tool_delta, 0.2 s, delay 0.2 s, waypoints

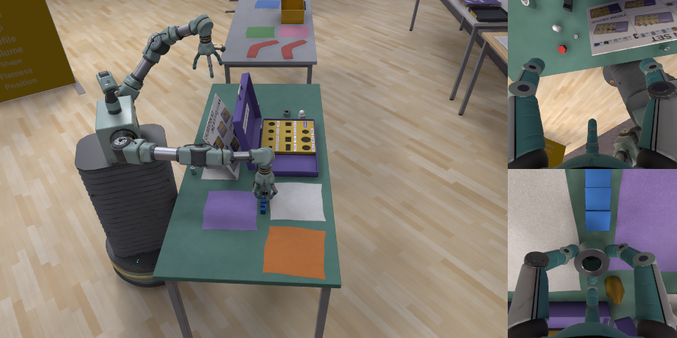R 7 1325 1333, -1 100 0, -83 0 56, 46, tips 0 -32 147, 26 15 146, -27 15 146. L -271 942 1901, 0 100 0, 27 0 -96, 142, tips 0 82 147, 71 -41 147, -71 -41 147. Base. Camera 1354, -2 66 75, 100 4 0

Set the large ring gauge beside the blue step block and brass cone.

R500501504501499500485t500518494i479485490m521487490 L499500500500500500500 B500500500
